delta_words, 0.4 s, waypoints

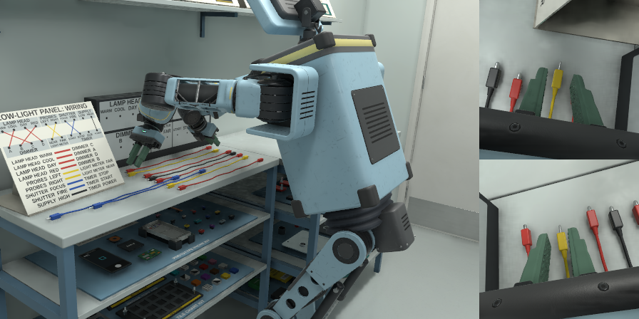R -83 444 1819, 44 67 60, 81 1 -59, 23. L -333 443 1482, -37 79 -50, -81 0 59, 29. Base. Camera 1338, 1 27 96, 100 -5 0

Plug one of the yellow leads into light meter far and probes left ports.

R right 3 down 29 away 5 tipaway 0 L left 2 down 30 near 2 tipaway 0 close 8 B500500500
